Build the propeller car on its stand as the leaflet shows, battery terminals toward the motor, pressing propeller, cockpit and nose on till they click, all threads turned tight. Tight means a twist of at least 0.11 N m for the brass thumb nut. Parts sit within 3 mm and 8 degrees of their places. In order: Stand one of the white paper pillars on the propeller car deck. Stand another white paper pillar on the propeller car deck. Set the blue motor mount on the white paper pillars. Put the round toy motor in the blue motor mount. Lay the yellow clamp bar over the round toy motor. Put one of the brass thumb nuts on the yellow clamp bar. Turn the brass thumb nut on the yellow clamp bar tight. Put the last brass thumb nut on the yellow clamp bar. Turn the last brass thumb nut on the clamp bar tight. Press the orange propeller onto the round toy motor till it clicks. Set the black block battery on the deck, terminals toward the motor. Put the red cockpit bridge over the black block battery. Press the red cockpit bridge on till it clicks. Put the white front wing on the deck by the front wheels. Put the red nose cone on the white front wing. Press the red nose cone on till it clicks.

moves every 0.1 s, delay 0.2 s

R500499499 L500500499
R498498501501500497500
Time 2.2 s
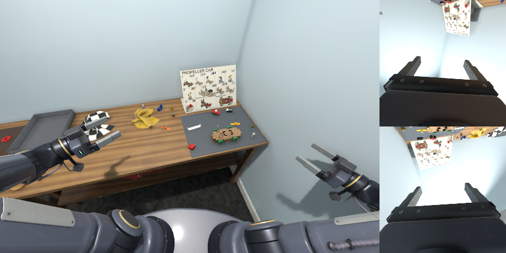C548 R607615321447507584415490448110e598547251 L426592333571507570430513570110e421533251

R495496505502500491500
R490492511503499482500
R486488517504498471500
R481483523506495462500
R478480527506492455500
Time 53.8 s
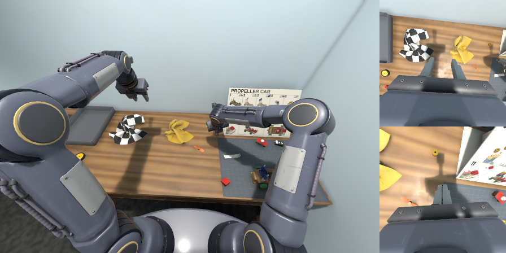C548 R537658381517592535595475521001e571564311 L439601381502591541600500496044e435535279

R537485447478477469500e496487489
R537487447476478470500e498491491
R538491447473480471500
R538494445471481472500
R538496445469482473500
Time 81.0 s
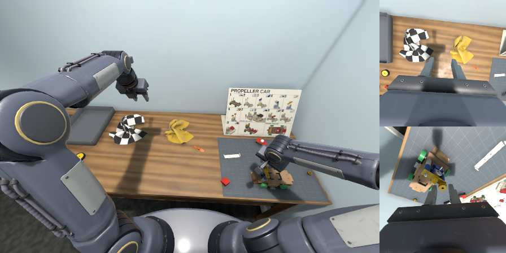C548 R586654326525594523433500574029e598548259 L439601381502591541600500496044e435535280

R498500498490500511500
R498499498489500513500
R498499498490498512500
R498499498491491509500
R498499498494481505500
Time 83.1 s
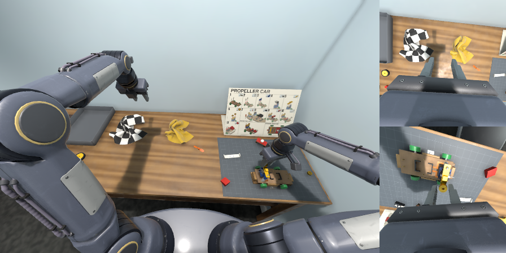C548 R585654325499600500403500477029e613564259 L439601381502591541600500496044e435535280

R500499499500556500500
R500499499500559500500
R500499499500560500490
R500499499500559500500
R500499499500559500500e490490505
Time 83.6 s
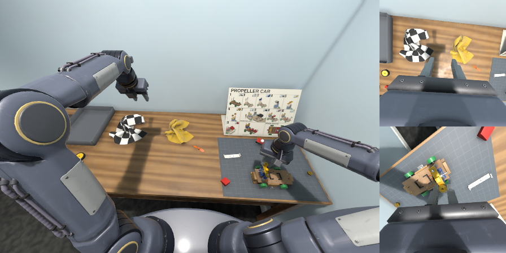C548 R585653325500600500417500556020e608557260 L439601381502591541600500496044e435535280

R500499499500560500500
R500499499500560500500
R500499499499559500500
R500499499499559499500e491494504
R499499499500560499500
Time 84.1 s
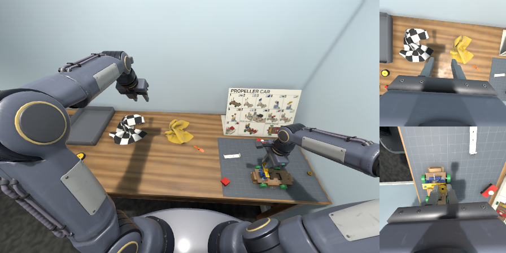C548 R585654325500600500511500599020e601551262 L439601381502591541600500496044e435535280

R499500499500559500500
R500499499500559500500
R500499499500560500500
R500499499500560500500e494496503
R500499499500559500500
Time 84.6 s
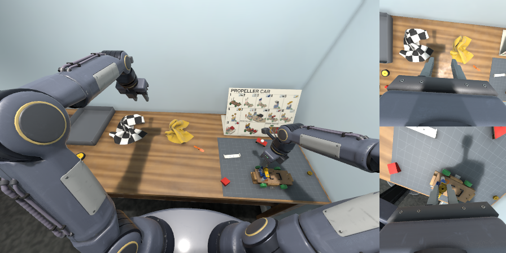C548 R585654325500600500593500537020e596548264 L439601381502591541600500496044e435535280

R500499499500560500500
R500499499500560500500
R500499499500559499500
R500499499500560499500e495498502
R499499498500561500500
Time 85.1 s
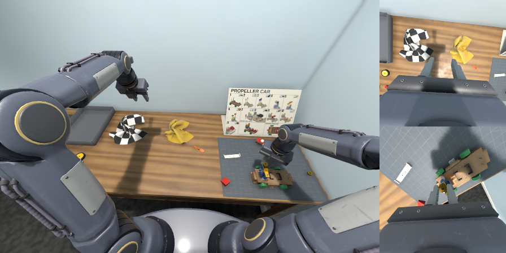C548 R585654325499600500576500435020e592545265 L439601381502591541600500496044e435535280

R499499498500560500500
R500499499500559500500
R500500500500559500500
R500500499500560500500
R500499499500560500500
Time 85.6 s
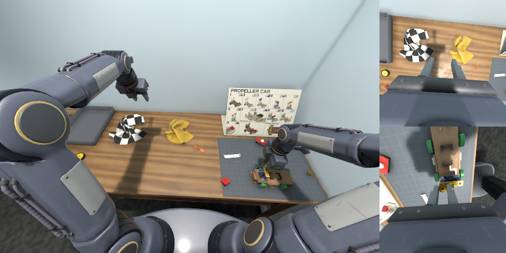C548 R585653325500600500478500402020e588543266 L439601381502591541600500496044e435535280

R500499499500561500500e497498502
R500499499500548500500
R500499499500532500500
R500499499500520500500
R499500499500515500500e489496505
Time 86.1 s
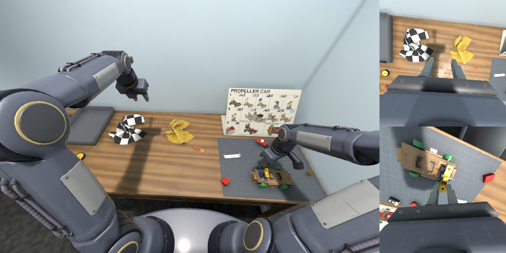C548 R585654325500600500405500469020e586542267 L439601381502591541600500496044e435535280

R499500499500515500500e478492510
R499499499500511499500e479493509
R500499499
R501499498500501500500
hold
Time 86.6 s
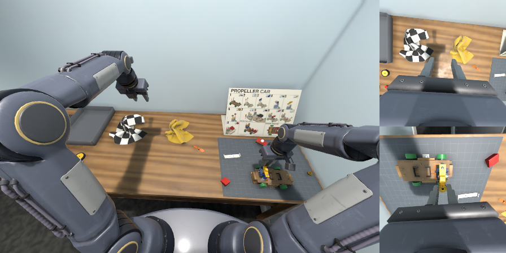C548 R585654325500600500400500498020e579539270 L439601381502591541600500496044e435535280

hold
R500499499500499500510
R500499499500491500508
R500499499500480500500
R500499499500463500500
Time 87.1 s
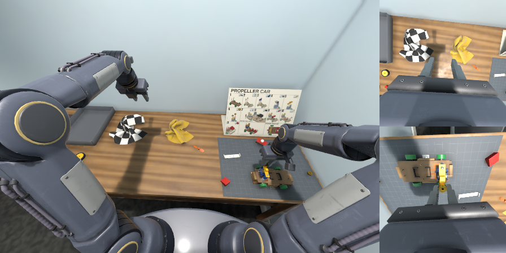C548 R585654325500600500400500499020e579539270 L439601381502591541600500496044e435535280

R500499499500450500500
R499500499500442500500
R499500500500442500500
R499499500500441500500
R500499499501441500500
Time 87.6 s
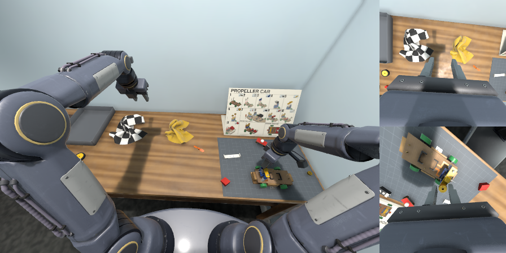C548 R585654325499600500424500435028e580540269 L439601381502591541600500496044e435535280

R500499499501441500500
R500499499500442500500
R500499499500441500500
R500500499500441500500
R500500499500441500500
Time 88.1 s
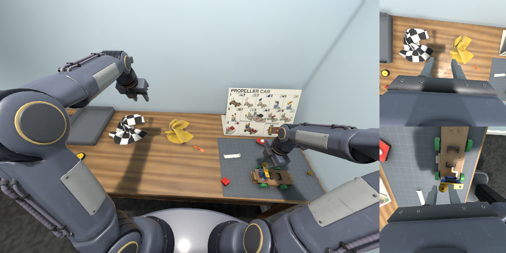C548 R585653325500600500519500402028e583541268 L439601381502591541600500496044e435535280

R499499499500441500500
R499499499500442500500e509504497
R500499499500441500500
R500500499500442500500
R500499499500442500500
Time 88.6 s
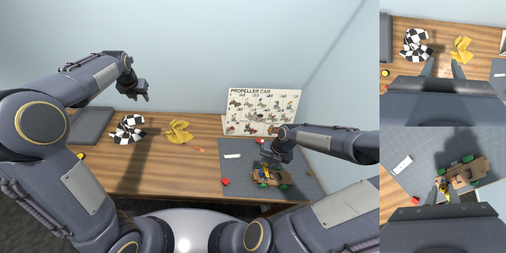C548 R585653325500600500595500470028e586542267 L439601381502591541600500496044e435535280

R499499499500442500500
R500499499500442500500
R499500499500441500500
R500500499500442500500
R500499499500441500500
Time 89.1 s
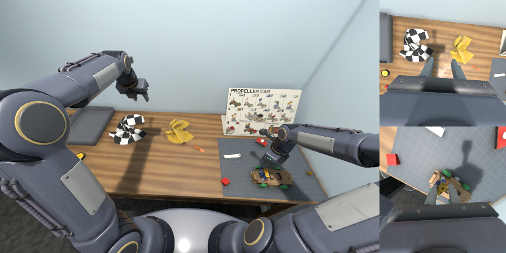C548 R585653325500600499573500569028e589544266 L439601381502591541600500496044e435535280

R500499499501441500500
R500499499501442500500e510505496
R499499499500442500500
R500499499500442500500
R499500500500441500500
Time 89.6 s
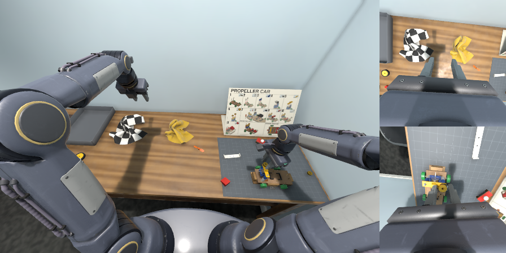C548 R585654325500600500476500597028e593546264 L439601381502591541600500496044e435535280

R500499499500442500500
R500499499500443500500
R500499499500450500500
R499500499500460500500e512509497
R499499500501477500500
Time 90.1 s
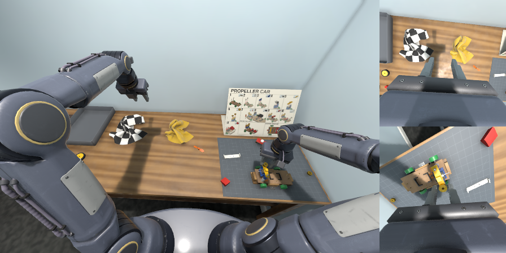C548 R585654325500600500404500527028e597548263 L439601381502591541600500496044e435535280

hold
hold
hold
hold
hold
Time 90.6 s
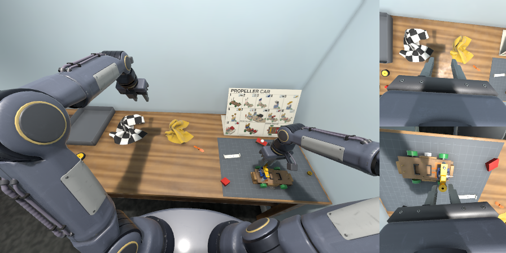C548 R585654325500600501401500489028e600550262 L439601381502591541600500496044e435535280

R499500499
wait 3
R499499499500509500485
R499499499500521500500
R500499499500538500500
R500500499500551500500
R500499499500557500500
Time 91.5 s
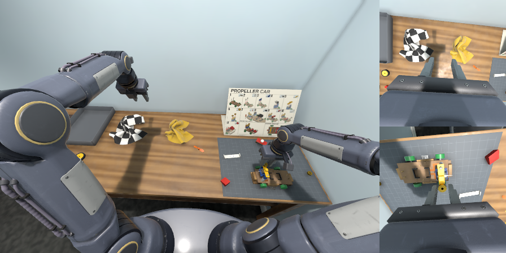C548 R585654325500600500401500510028e599550263 L439601381502591541600500496044e435535280

R499499499500559500500
R499499499500560500500e494497503
R500499499500560500500
R500499499500559500500
R500499499500560500500
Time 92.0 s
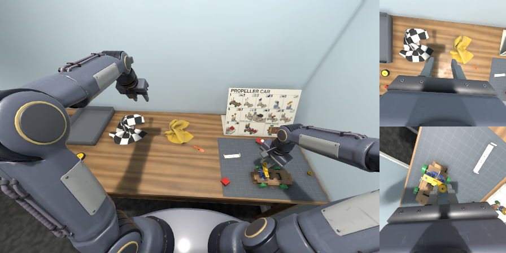C548 R585654325500600500459500591021e595547264 L439601381502591541600500496044e435535280

R499499499499559500500
R500499499499559500500
R500499499500559500500
R500500499500560500500
R499500498500560500500
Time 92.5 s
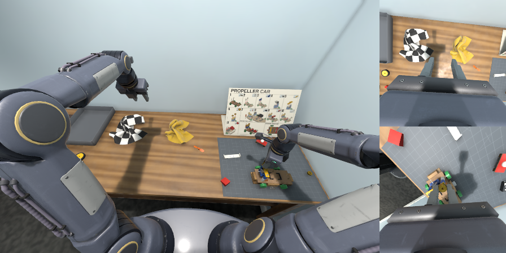C548 R585654325500600500561500579021e591545266 L439601381502591541600500496044e435535280

R499499499500559500500
R499499499500560500500e497499503
R500499499500560500500
R500500499500559501500
R500499499500559501500
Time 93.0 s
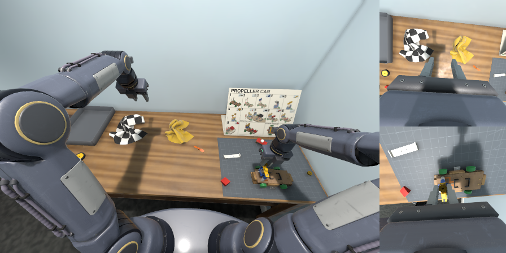C548 R585654325500600500599499483021e587543267 L439601381502591541600500496044e435535280

R499499499500559500500
R499499499500559500500
R500499499500558500500
R500499499500558500500
R500499499500559500500
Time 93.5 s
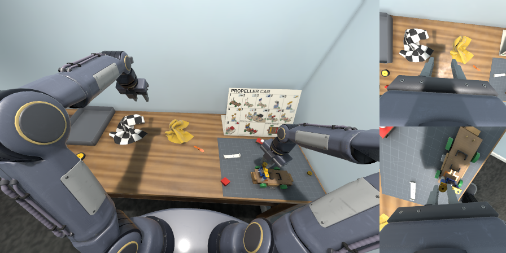C548 R585654325500600500531500405021e584541268 L439601381502591541600500496044e435535280

R500499499500560500500
R500499499500560500500e496499502
R500500499500559500500
R500500499500559500500
R499499499500556500500
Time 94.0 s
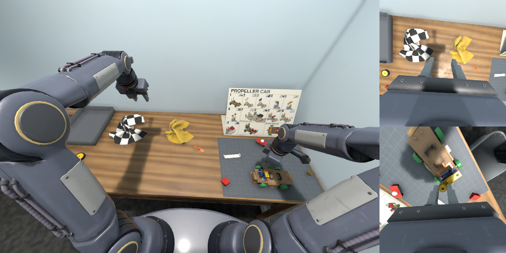C548 R585654325499600500431500427021e581540269 L439601381502591541600500496044e435535280

R499499498499543500500
R500499499499527500500
R500500499500518500500e493499504
R499500499500518500500e482496509
R499499499500513500500e481495509
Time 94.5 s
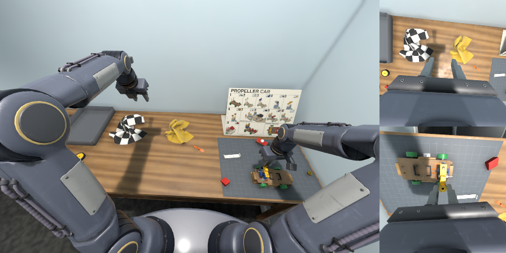C548 R585654325500600500400500495021e579539270 L439601381502591541600500496044e435535280

R500499499500506500500
hold
hold
hold
R499499499500498499510
R499499499500490499507
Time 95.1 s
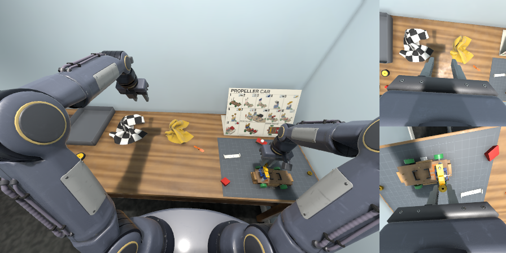C548 R585654325500600500401499510021e573538273 L439601381502591541600500496044e435535280

R500499499500480500500
R500499499500463500500
R500499500500449500500
R500499499500443500500
R500499499500442500500
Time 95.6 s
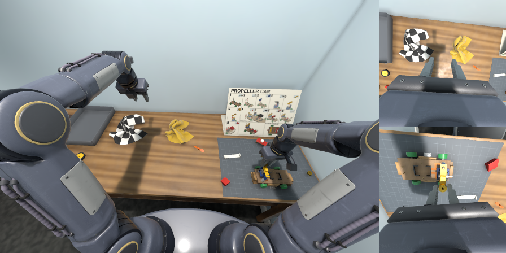C548 R585654325500600500402500480028e574538272 L439601381502591541600500496044e435535280

R500500499500441500500
R499500499500441500500
R500499499500440500500
R500499499500441500500
R500499499500442500500
